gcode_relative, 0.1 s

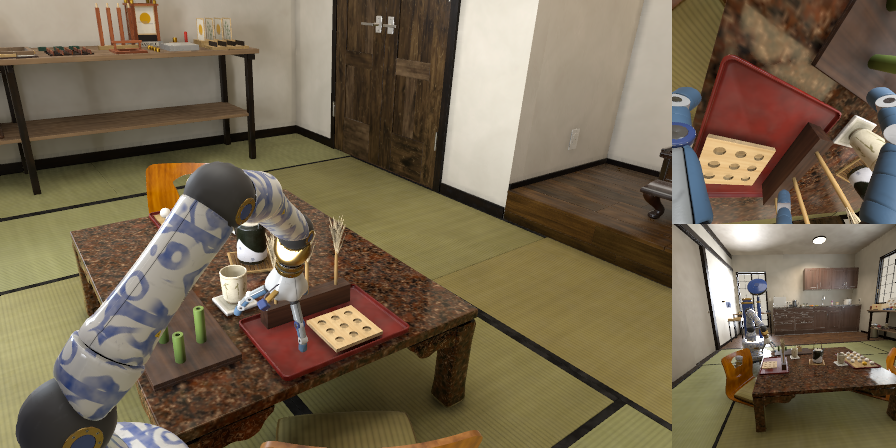R 576 156 428, 7 26 -96, 28 92 27, 142, tips 0 -98 137, 84 48 136, -85 49 137. Base. Camera -108 -568 1099, 70 59 -40, 65 -76 2

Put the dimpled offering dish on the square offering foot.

G91 G1 X18.6 Y-14.7 Z-3.6 A0.2 B0.0 C0.1 S142.1
